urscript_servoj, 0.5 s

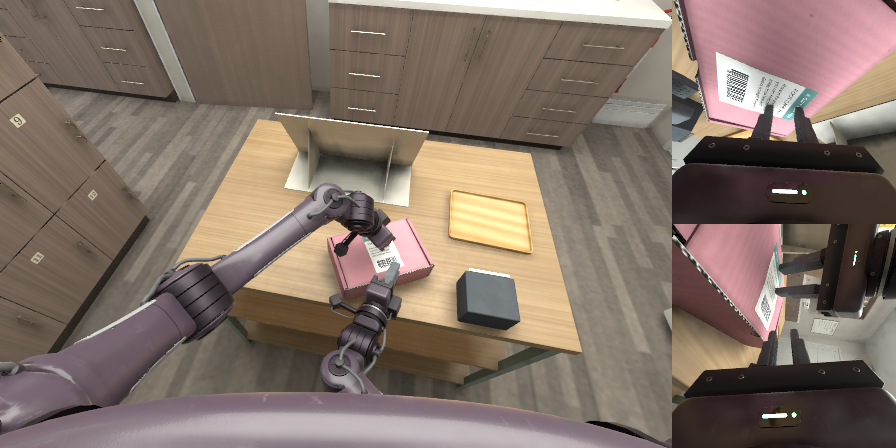R joints -13 -4 -41 79 68 7 92, 457 -131 906, 88 -45 -18, 23 8 97, 18. L joints 41 1 -53 57 -45 -42 43, 565 -108 887, 28 -37 -89, 79 61 0, 30. Torso joints 864. Base. Camera 125 3 1564, 58 2 -82, 3 -100 0
servoj([-0.2197, -0.0736, -0.7162, 1.3810, 1.1937, 0.1249, 1.6044]) # right
rq_move(213) # right
servoj([0.7187, 0.0142, -0.9205, 0.9923, -0.7796, -0.7334, 0.7452]) # left
rq_move(186) # left
set_torso([0.864])
set_base([0.000, 0.000, 0.0000])

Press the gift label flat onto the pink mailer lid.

servoj([-0.4987, 0.3734, -0.7626, 1.9846, 1.0607, -0.1904, 1.4062]) # right
servoj([0.6852, 0.0331, -0.9047, 1.1023, -0.8347, -0.8016, 0.8117]) # left
rq_move(185) # left
